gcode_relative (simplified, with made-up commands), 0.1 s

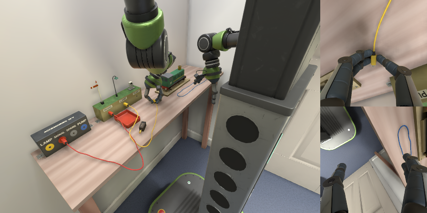R 177 -243 84, 28 -17 -94, 89 -32 32, 126, tips 0 -75 146, 12 74 147, -12 74 147. L 385 -80 17, 3 -1 -100, 47 88 0, 10, tips 0 15 146, 12 -11 147, -12 -13 147. Base. Camera -183 396 464, 62 -56 -55, -69 -72 -5

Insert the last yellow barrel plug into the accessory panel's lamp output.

T2 G91 G1 X0.0 Y0.0 Z0.0 A0.0 B0.0 C0.0 S0.0
T2 M100 (thumb) 0.0 -7.3 -2.4
T2 M100 (index) 0.0 0.8 -1.0
T2 M100 (middle) 0.0 5.3 -1.2
